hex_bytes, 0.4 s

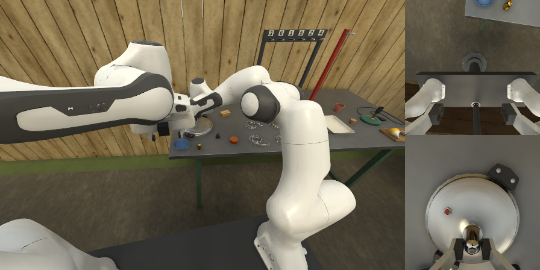R -38 585 855, -5 97 25, 98 0 19, 24. L -125 355 399, 0 100 0, 98 0 19, 80. Camera 672, 0 66 75, 100 0 0

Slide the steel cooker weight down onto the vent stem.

7F480682F800800800FEB800800800800800800000
